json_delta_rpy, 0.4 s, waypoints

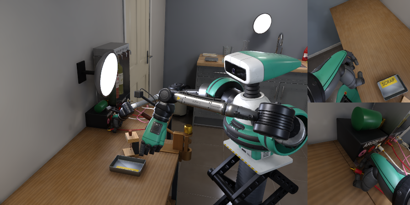R 606 -518 -4, 32 0 -95, 2 -100 1, 12, tips 17 28 106, 17 66 108, 7 43 74, -10 40 66, -21 39 59. L 586 83 229, 9 -49 -87, -52 -77 37, 12, tips 18 -27 106, 18 -66 108, 6 -43 74, -10 -40 66, -21 -39 59. Base. Camera 813 839 720, -31 -88 -37, -95 32 2

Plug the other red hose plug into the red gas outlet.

{"right": {"position": {"x": 0.2, "y": 0.1, "z": -0.6}, "grip": 0.03, "thumb": {"thumb_x": 0.0, "thumb_y": 5.0, "thumb_z": -0.1}, "index": {"index_x": 1.3, "index_y": -8.2, "index_z": 0.1}, "middle": {"middle_x": 0.0, "middle_y": 0.0, "middle_z": 0.5}, "little": {"little_x": 0.3, "little_y": 0.0, "little_z": 0.1}}, "left": {"position": {"x": 0.2, "y": -0.1, "z": -0.1}, "thumb": {"thumb_x": -0.1, "thumb_y": 0.6, "thumb_z": 0.2}, "index": {"index_x": -0.1, "index_y": 0.2, "index_z": 0.0}, "middle": {"middle_x": -0.1, "middle_y": 0.0, "middle_z": 0.0}, "ring": {"ring_x": 0.0, "ring_y": 0.0, "ring_z": 0.2}, "little": {"little_x": 0.4, "little_y": -0.1, "little_z": -0.2}}}
